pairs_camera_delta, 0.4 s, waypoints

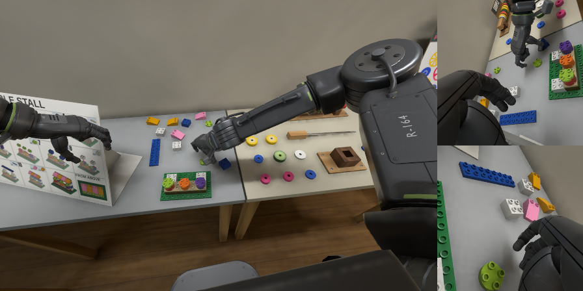R -53 39 605, 0 64 77, -73 -53 44, 37, tips 13 5 95, 13 73 96, 5 37 63, -8 34 56, -18 33 50. L -298 15 403, 0 64 77, -77 49 -41, 54, tips 12 -6 104, 20 -73 105, 6 -73 105, -8 -34 55, -18 -33 50. Base. Head -10 50. Camera 521, 0 -64 -77

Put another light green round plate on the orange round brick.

R: position x=-1 y=+6 z=+8 rotation rx=+0.0 ry=-0.3 rz=-0.4 grip=-2 thumb thumb_x=+0 thumb_y=+3 thumb_z=-2 index index_x=+0 index_y=-2 index_z=-3 middle middle_x=+0 middle_y=+0 middle_z=+0 ring ring_x=+0 ring_y=+0 ring_z=+0 little little_x=+0 little_y=+0 little_z=+0 | L: position x=+0 y=+0 z=-1 grip=+1 thumb thumb_x=+0 thumb_y=+0 thumb_z=+0 index index_x=+0 index_y=+0 index_z=+0 middle middle_x=+0 middle_y=+0 middle_z=+0 ring ring_x=+0 ring_y=+1 ring_z=-1 little little_x=+0 little_y=+0 little_z=+0
